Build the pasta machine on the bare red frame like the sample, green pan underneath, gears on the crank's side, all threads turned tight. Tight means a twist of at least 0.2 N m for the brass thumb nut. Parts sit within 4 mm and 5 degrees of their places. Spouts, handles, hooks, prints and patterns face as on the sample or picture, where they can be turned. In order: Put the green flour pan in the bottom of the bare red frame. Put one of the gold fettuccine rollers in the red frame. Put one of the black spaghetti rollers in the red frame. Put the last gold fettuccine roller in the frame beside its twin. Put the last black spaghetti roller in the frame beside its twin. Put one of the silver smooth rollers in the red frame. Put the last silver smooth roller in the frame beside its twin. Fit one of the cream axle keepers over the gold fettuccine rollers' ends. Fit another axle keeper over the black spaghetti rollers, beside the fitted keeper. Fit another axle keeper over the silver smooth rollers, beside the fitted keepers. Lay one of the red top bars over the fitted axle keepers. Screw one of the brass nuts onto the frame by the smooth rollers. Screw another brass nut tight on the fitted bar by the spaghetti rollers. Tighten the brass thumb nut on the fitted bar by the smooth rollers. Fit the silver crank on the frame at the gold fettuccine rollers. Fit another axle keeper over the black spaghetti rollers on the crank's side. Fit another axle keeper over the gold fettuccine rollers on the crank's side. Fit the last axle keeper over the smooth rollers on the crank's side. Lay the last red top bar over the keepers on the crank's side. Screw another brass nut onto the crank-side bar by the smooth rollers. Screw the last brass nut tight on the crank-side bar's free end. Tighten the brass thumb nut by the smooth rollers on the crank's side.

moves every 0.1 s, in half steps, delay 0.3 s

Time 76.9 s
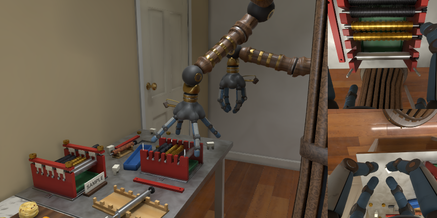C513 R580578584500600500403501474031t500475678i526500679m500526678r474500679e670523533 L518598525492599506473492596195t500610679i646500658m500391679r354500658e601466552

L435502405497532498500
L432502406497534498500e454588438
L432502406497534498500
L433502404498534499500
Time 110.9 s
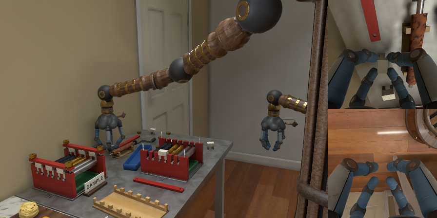C513 R645642614501600500403501474031t500475678i526500679m500526678r474500679e708580531 L424624587500600500599500512035t500527678i526499678m500473678r474501678e517525547

hold
hold
L502494497
L502482497
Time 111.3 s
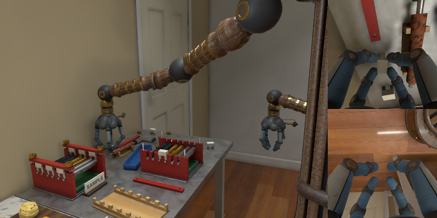C513 R645642614501600500403501474031t500475678i526500679m500526678r474500679e708580531 L424624587500600500599500512035t500527678i526499678m501473679r475501678e517525547

L502464497t500496499i497503498r503497499
L506440492500504500500e524478521
L515424484500510500500e536476531
L530424465499520502500e558490533
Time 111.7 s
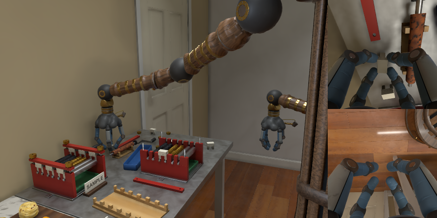C513 R645642614501600500403501474031t500475678i526500679m500526678r474500679e708580531 L424620587500600501599500513035t500527678i526499678m501473679r475501678e519524548

L548438446497532500500e570506527
L559454435498540499500e575518518
L564466425498544499500e574528510
L566472422497546498500e570534502
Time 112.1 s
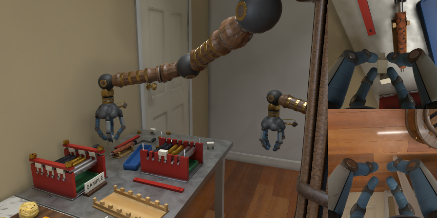C513 R645642614501600500403501474031t500475678i526500679m500526678r474500679e708580531 L429606582499600501600501501034t500527679i526499678m501473679r475501678e533522556

L567474421497548498500e565536495
L567474421497548498500i497504499m497506497r503496499e561538490
L567474421497546498500e557538486
L566474422497546498500e554536484
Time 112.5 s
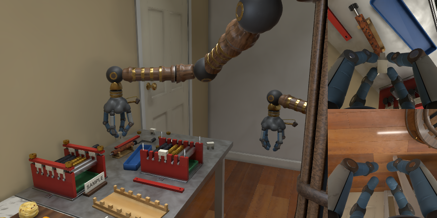C513 R645642614501600500403501474031t500475678i526500679m500526678r474500679e708580531 L443599566499600501595502468034t500527679i526499678m501473679r475501678e550529557

L566474422497548498500e552510498
L566474422497548498500e550478517
L566472422497546498500e548468520
L565472424497546498500e544460522
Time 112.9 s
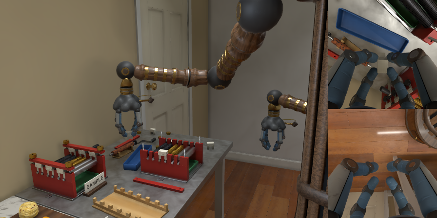C513 R645642614501600500403501474031t500475678i526500679m500526678r474500679e708580531 L458593549498600501577502436035t500527679i526500678m501473679r475501678e564535555

L564476425497544498500e538462520
L556484435497538498500e531480509
L545496446497532498500e524480509
L527524463497522498500e516490502
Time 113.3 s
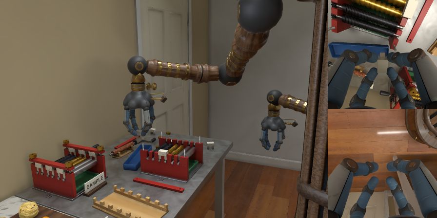C513 R645642614501600500403501474031t500475678i526500679m500526678r474500679e708580531 L474586532499600501547502411035t500527679i526500678m501473678r475501679e574528559

L513548480498510499500e512512491
L505550491498504499500e509520489
L501536496
L500518497
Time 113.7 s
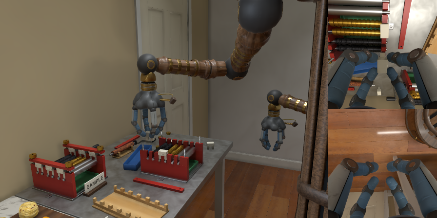C513 R645642614500600500403501474031t500475678i526500679m500526678r474500679e708580531 L481589524499600500531501405035t500527679i526500678m501473678r475501679e579527559

hold
hold
hold
L498512499500498500500
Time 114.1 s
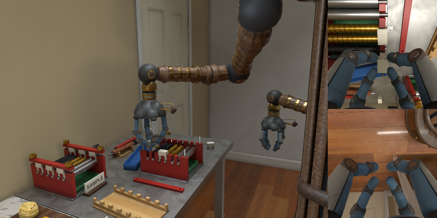C513 R645642614501600500403501474031t500475678i526500679m500526678r474500679e708580531 L481596523500600500530500405035t500527679i526500678m501473678r475501679e580529558

L496524499502494501500
L496530499
L497528498
L500524497
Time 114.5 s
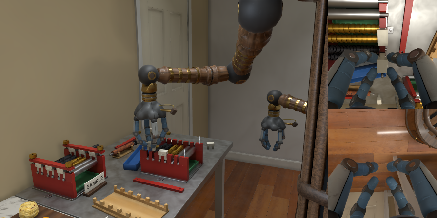C513 R645642614501600500403501474031t500475678i526500679m500526678r474500679e708580531 L481598524499600500532500405035t500527679i526500678m501473678r475501679e580530557

L500516497
hold
hold
L500500497
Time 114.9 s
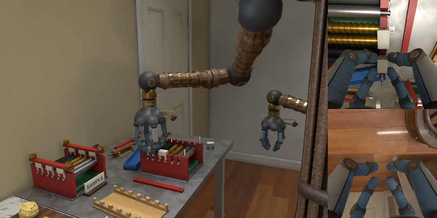C513 R645642614501600500403501474031t500475678i526500679m500526678r474500679e708580531 L481604524499600500533500406035t500527679i526500678m501473678r475501679e580532556

hold
Lt500497498i498502499m497504498r502497499
Lt500499500i499501500m499502500r501499500
Lt500501500i501500500m500499500r499500500
Lt500501500i502500500m500499500r498500500
Lt500502500i502501500m500498500r498499500
Lt500503500i503501500m500497500r497499500
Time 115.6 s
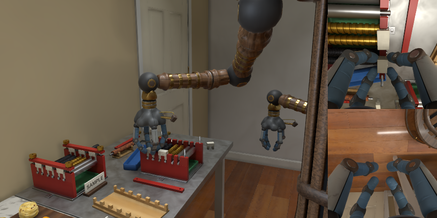C513 R645642614501600500403501474031t500475678i526500679m500526678r474500679e708580531 L481604524499600500533501406036t500528679i526499679m501472679r474501679e580532556

Lt500505500i505501500m499495500r494499500
hold
Lt500502500
Li502500500r498500500
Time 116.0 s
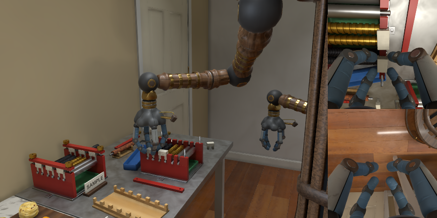C513 R645642614501600500403501474031t500475678i526500679m500526678r474500679e708580531 L481604524499600500533501406041t500531679i529500678m501470679r472501679e580532556

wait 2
L500496497
L500482497
L498466499e493482512
L488446506498500499500e484472518
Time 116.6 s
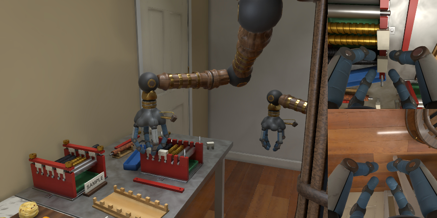C513 R645642614501600500403501474031t500475678i526500679m500526678r474500679e708580531 L481604524499600500533500406048t500534679i533500678m500467679r467500679e580532556

L473434515497498500500e475470519
L448450528495496503500e462476516
L428478540492494504500e451486510
L413498549491492505500e442490505
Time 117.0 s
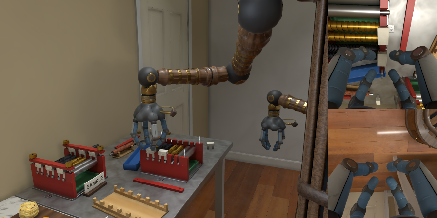C513 R645642614500600500403501474031t500475678i526500679m500526678r474500679e708580531 L479594525499600499533500406048t500534679i534500678m500467679r467500679e577527559

L405508553491492505500e436494503
L403512556491492505500e432496500
L401514557491492508500e428494497
L401514557491492508500e425492495
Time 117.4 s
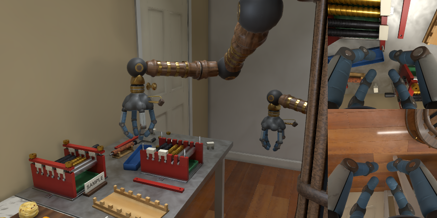C513 R645642614500600501404501474031t500475678i526500679m500526678r474500679e708580531 L463590534497600493538494408048t500534679i534500678m500467679r467500679e564524561

L403514556491492508500e421490491
L403514556491492508500e414488486
L404514557493494509500e407486483
L410514553494494508500
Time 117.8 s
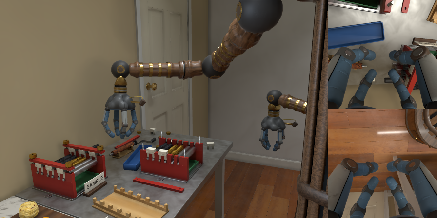C513 R645642614501600501403501474031t500475678i526500679m500526678r474500679e708580531 L440593547494598483544488411048t500534679i534500678m500467679r467500679e547522560

L419518548494494508500
L436538536495496506500
L457558525499498504500
L479568511502498504500
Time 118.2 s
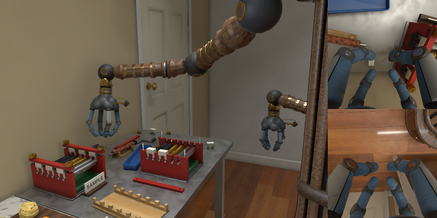C513 R645642614501600501403501474031t500475678i526500679m500526678r474500679e708580531 L420596559491596475550483415048t500534679i534500678m500467679r467500679e526519554

L495568503
L502556501e482516481
L504538501e486508489
L503518500
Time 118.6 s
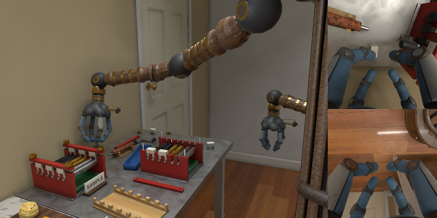C513 R645642614501600501403501474031t500475678i526500679m500526678r474500679e708580531 L411609563489595472552481417048t500534679i534500678m500466679r467500679e515522547

hold
hold
hold
hold
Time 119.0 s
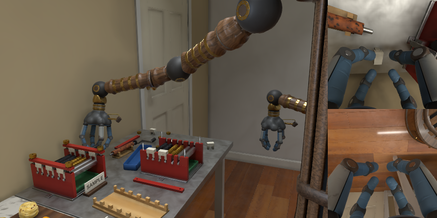C513 R645642614501600501403501474031t500475678i526500679m500526678r474500679e708580531 L411616564489596473552482416048t500534679i534500678m500466679r467500679e514523546

hold
L502510497
L501522498
L501528498500498500500
L503530500
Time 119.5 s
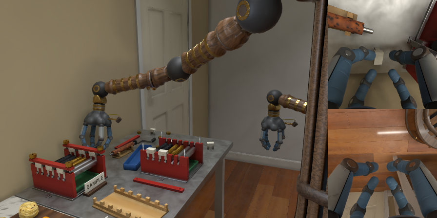C513 R645642614501600501403501474031t500475678i526500679m500526678r474500679e708580531 L411617564489596473552483416048t500534679i534500678m500466679r467500679e514524545

L502526497
L502516497
L501506498
hold
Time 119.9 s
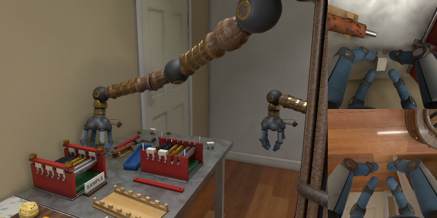C513 R645642614501600501403501474031t500475678i526500679m500526678r474500679e708580531 L411623564489596473553482417048t500534679i534500678m500466679r467500679e511526542

hold
hold
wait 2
L504496498
hold
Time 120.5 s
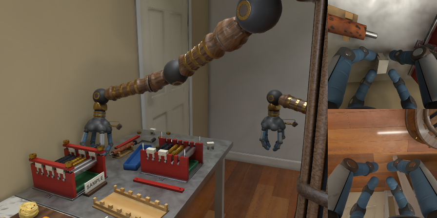C513 R645642614501600501403501474031t500475678i526500679m500526678r474500679e708580531 L411625564489596473553483417048t500534679i534500678m500466679r467500679e510526542

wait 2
Lt500494500i495500500m500506500r505500500
Lt500488500i490500500m500511500r511500500
Lt500499499i499500499m500502499r502500499
Lt500497497i496500497m500506496r504500497
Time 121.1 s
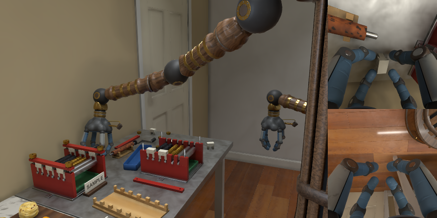C513 R645642614501600501403501474031t500475678i526500679m500526678r474500679e708580531 L412624564489596473553483417047t500534679i533500678m500467679r467500679e511526542

Li498500498
Lt500495499i496500499m500507498r504500499
hold
hold
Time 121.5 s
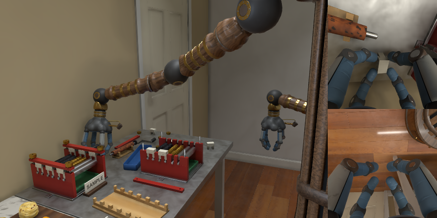C513 R645642614501600501403501474031t500475678i526500679m500526678r474500679e708580531 L412624564489596473553483417039t500530678i528500677m500471678r473500677e511526542

Lt500496498
hold
L501488498
L501470498
